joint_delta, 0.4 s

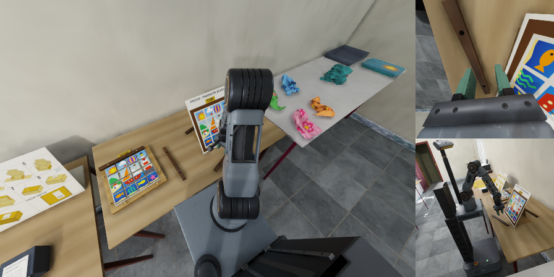R joints 29 26 132 1 22 -141, 349 -162 75, 1 0 -100, 94 35 1, 39. Torso joints 584. Base. Camera 5 130 753, 53 -29 -80, -48 -88 0

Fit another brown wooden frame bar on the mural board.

R600538423487540374500 B500500500
